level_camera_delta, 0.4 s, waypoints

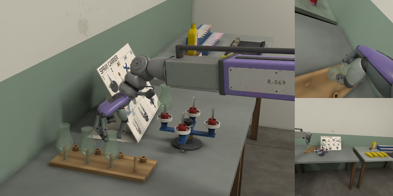R -99 596 1341, 0 100 0, -92 0 -39, 29, tips 15 23 122, 24 65 123, 6 67 123, -8 30 75, -17 31 67. Base. Camera 720, 1 33 94, 100 -2 0

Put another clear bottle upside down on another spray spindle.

R500491500500500500485t501512497i499493499m500493498r500498494l502498494
